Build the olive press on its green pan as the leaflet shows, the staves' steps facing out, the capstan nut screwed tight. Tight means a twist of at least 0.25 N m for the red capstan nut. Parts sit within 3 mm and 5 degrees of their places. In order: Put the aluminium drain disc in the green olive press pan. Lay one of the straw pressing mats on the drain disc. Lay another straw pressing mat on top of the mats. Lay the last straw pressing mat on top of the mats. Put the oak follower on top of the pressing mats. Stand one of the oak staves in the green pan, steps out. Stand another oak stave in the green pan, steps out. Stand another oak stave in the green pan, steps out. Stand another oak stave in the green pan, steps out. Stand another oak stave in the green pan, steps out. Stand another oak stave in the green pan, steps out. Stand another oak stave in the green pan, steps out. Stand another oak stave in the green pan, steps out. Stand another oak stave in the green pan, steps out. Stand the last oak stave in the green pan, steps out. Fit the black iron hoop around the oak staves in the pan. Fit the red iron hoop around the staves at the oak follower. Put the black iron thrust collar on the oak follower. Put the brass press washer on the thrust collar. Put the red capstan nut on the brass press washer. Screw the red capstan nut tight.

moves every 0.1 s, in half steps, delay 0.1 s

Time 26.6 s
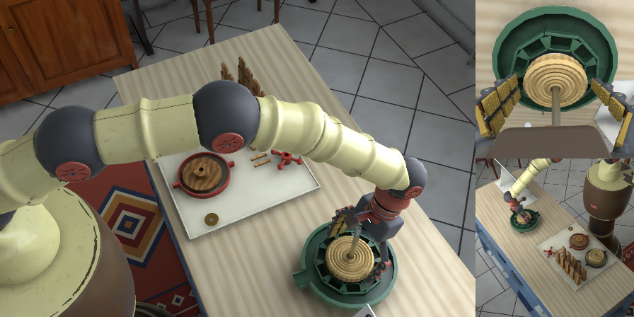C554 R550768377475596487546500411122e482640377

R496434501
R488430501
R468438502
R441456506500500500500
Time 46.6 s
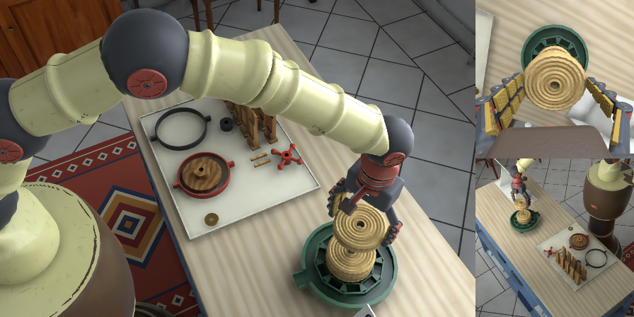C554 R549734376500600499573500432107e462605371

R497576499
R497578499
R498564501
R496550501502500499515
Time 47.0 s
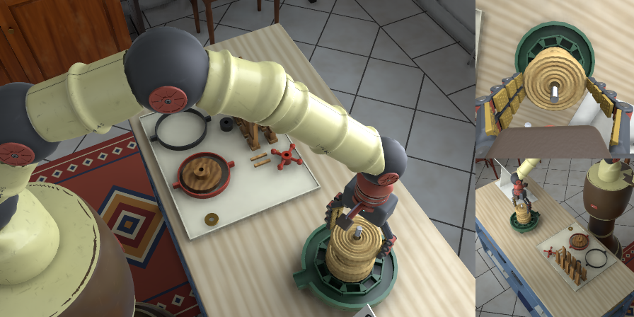C554 R549751376499600499573500432107e468614371

R494532502
R496520501
R498506501
hold
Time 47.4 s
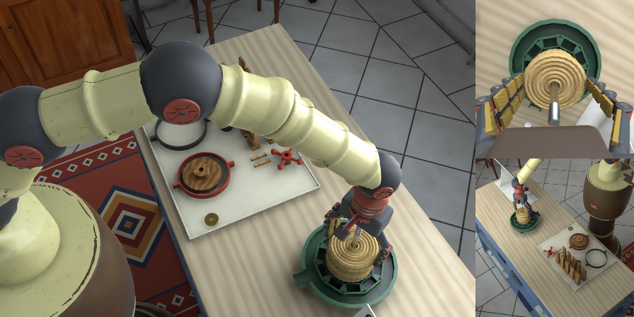C554 R549756376499600500573501432108e470617371

hold
R496498501
hold
hold
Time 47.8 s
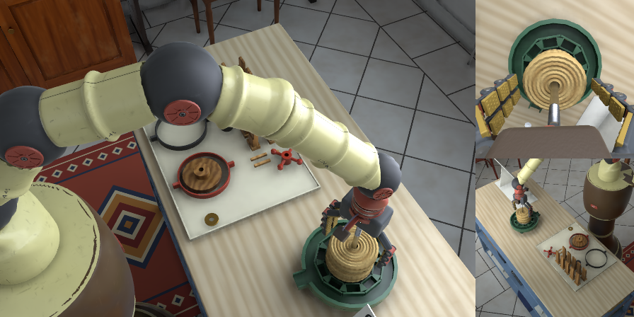C554 R549756376499600500573500432122e470617371

hold
R497478499
R494456499499500498460
R481434496499500498460
R460432493500500500460
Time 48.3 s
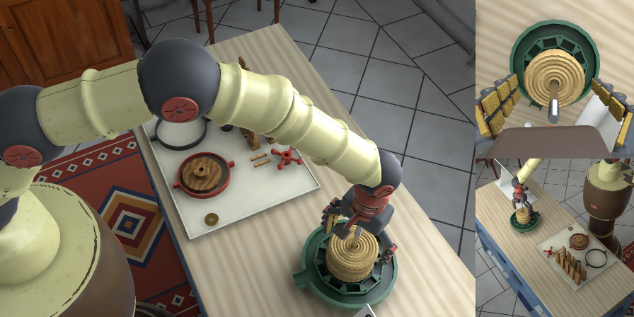C554 R549751376500600500573500432122e466612371

R435448488
R413474488
R393502506499500503460
R389516531498500501460
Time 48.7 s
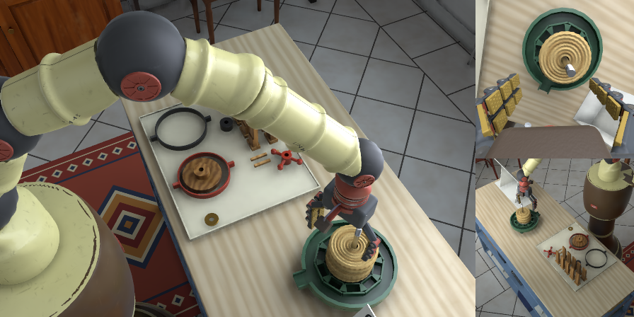C554 R534743374501600500573500432110e456600370

R386524559498500501460
R389524579501500502463
R394524590501500502500
R397524595
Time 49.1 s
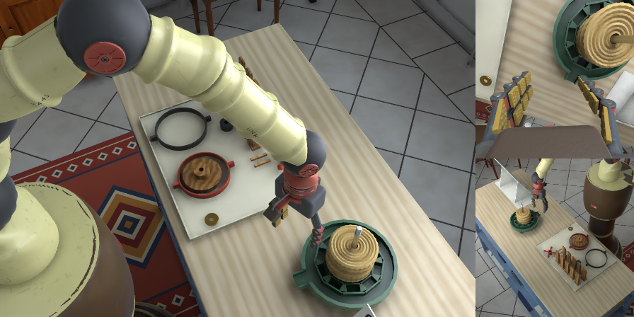C554 R512748387501600500573499432073e447595378

R401524600
R405524602
R408524604
R410526606
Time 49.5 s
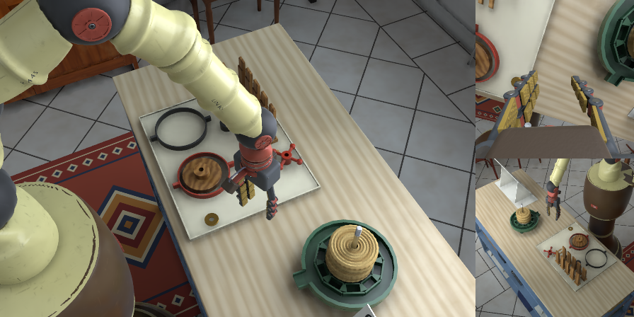C554 R492753407501600499573499432059e440594391

R407526605
R408524607
R408526604
R413528601
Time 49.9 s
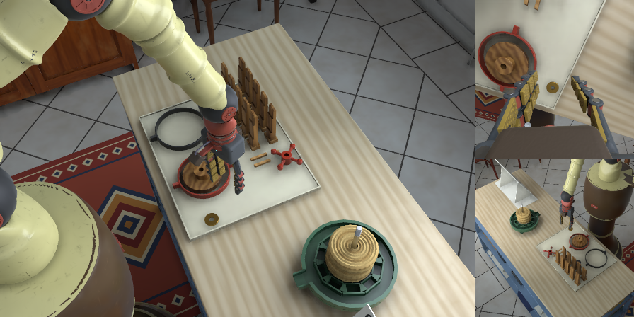C554 R471759431501600499573499432059e433597406

R425530586
R440532569
R462530544
R482528524
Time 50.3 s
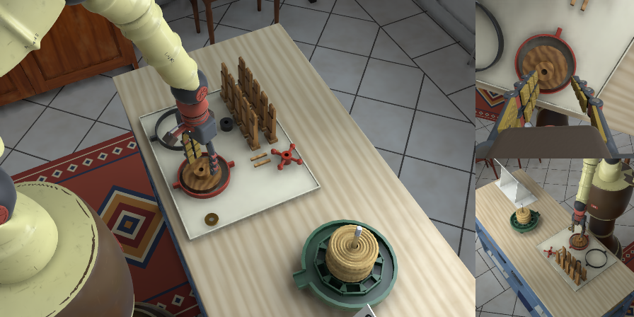C554 R459765445501600499573499432059e428602417

R496516508
Re518498512
hold
hold
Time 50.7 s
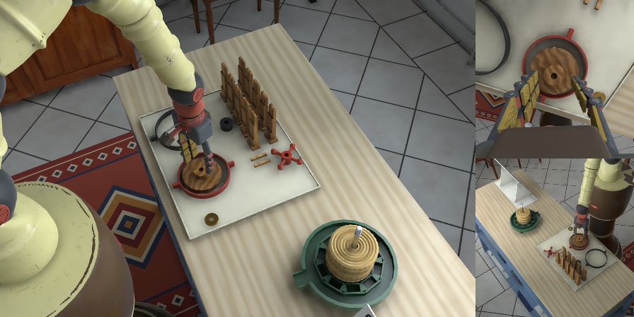C554 R458768446500600500573500432059e430603419

Re508496504
R497500499499500498500
hold
hold
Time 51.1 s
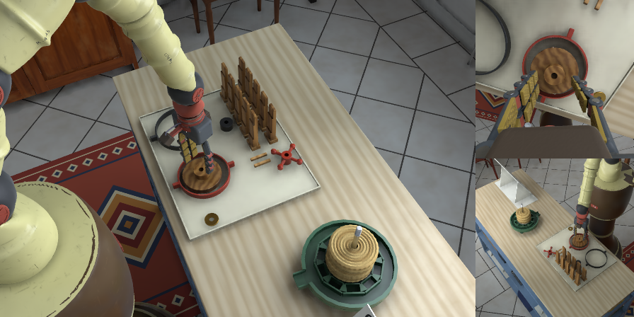C554 R458768446500600500573499432059e430603419

R497510502
R498524504
R497536502
R497538502500500500470
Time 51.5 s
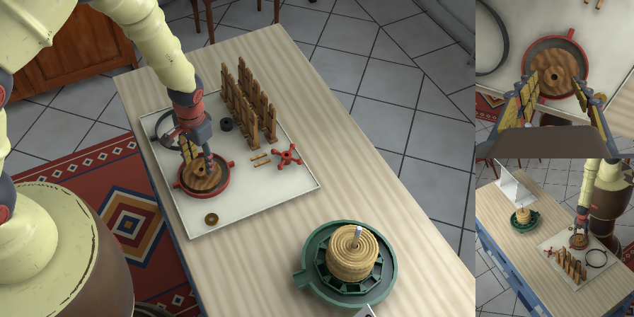C554 R458773447500600499573499432059e432606422

R497532502
R498522501
hold
R497502499
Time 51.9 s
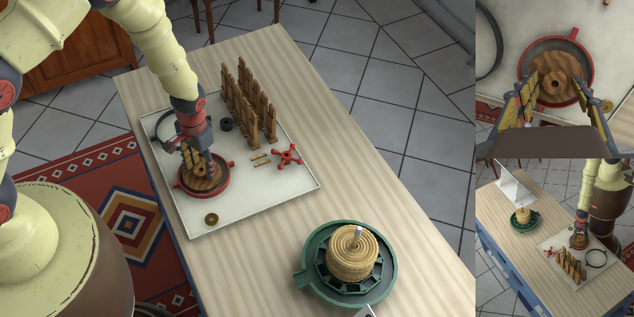C554 R458778447500600500573499432057e434610424

hold
hold
hold
hold
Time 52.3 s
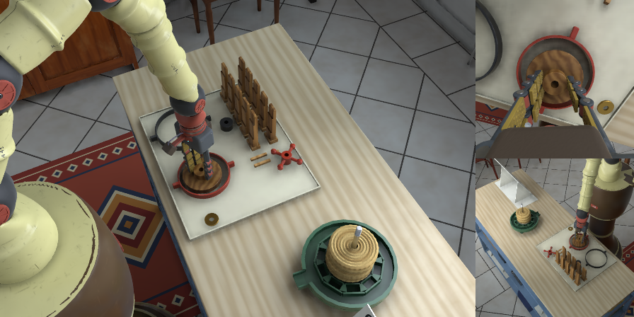C554 R458778447500600500573499432040e434610424

hold
hold
R498500501
hold
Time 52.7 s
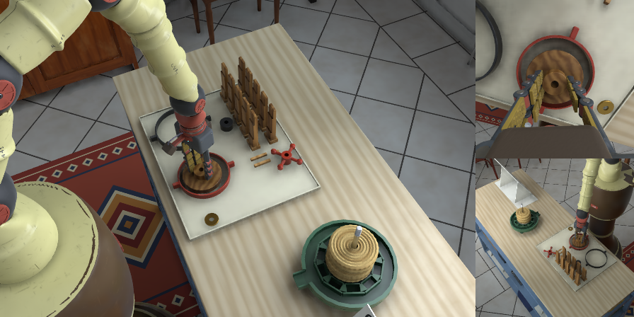C554 R458778447500600500573499432040e434610424

hold
R500482500
R504462495
R526440481
R549428458500502500500
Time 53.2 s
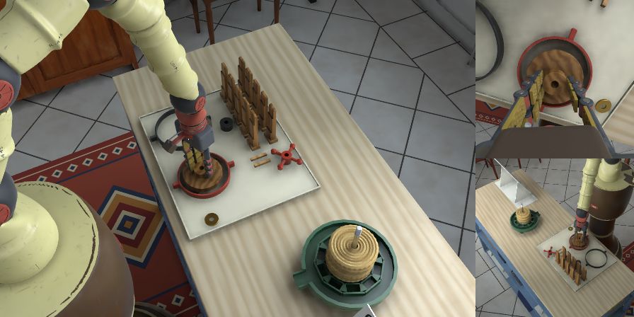C554 R460772445501600500573499432040e433605420

R575424443
R586428431500504500500
R591432427
R595432427497504499500
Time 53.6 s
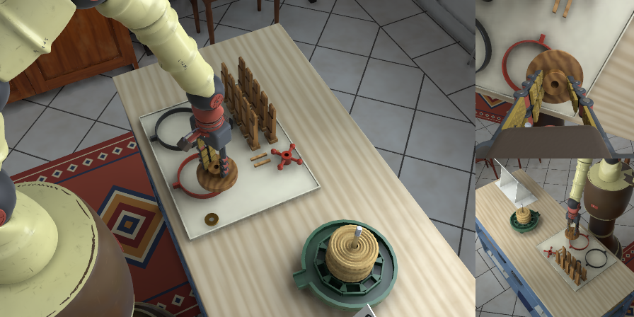C554 R477757432500600501572501430040e436596404

R595434427
R595436427
R594436425499504498500
R595436422
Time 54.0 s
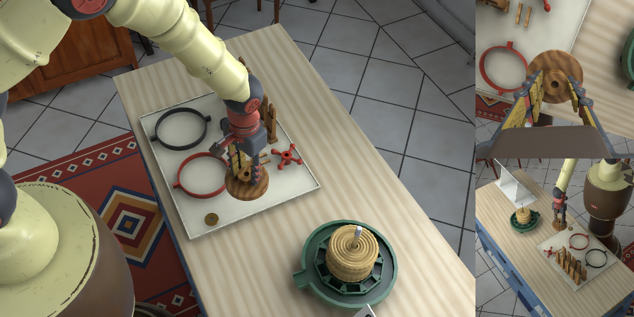C554 R495746419500600501571501430040e440591392

R596436424498504497500
R596436424
R596434424497504499500
R596434424
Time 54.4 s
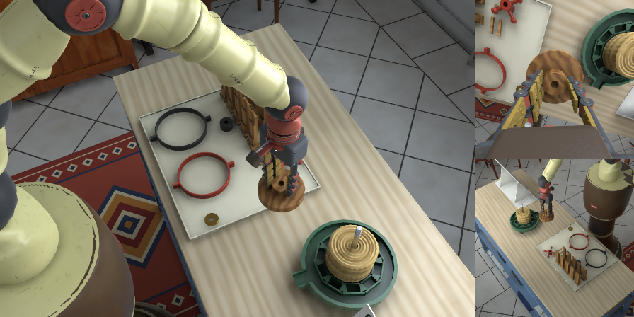C554 R517731401500600500569500428040e444590382

R596438424499504498500
R596440424
R591450427499504498500
R583464433
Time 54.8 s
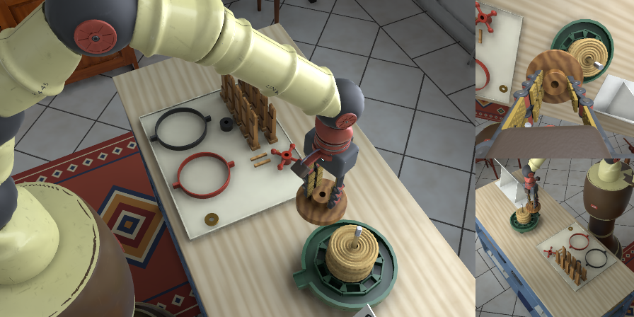C554 R535721387500600500568500426040e450592374

R565488447
R548508463
R524522482
R507522493
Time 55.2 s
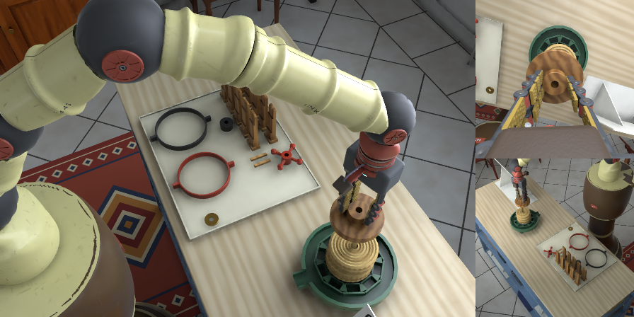C554 R549720377499600500567501426040e458598370

R497514499
hold
hold
hold
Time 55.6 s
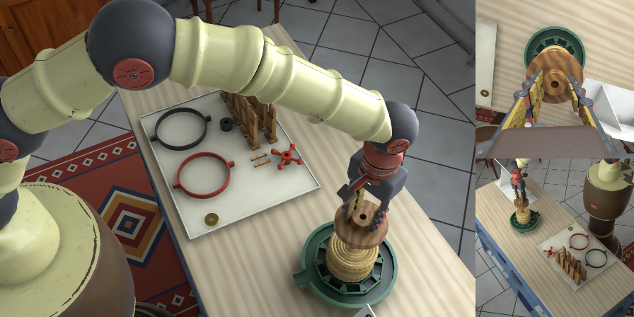C554 R549723376500600500567500426040e458599370

R496504501
R496510501
R494516499
R497516499
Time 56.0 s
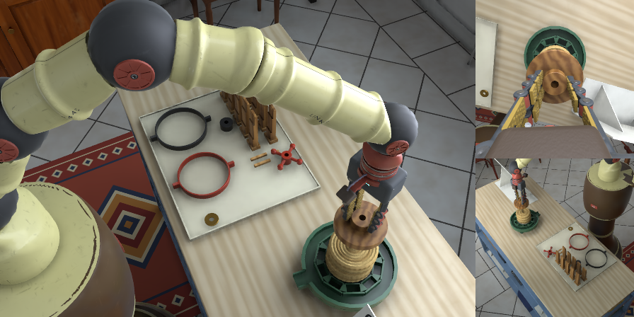C554 R549725376500600500567500426040e459600370

R496522501
R496530501
R496550501
R498566501
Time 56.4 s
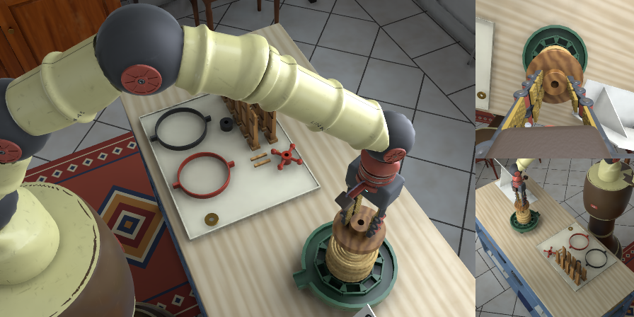C554 R549731376500600500567500426040e462603371

R497566499
R497554499499500498520
R497534499
R494520502
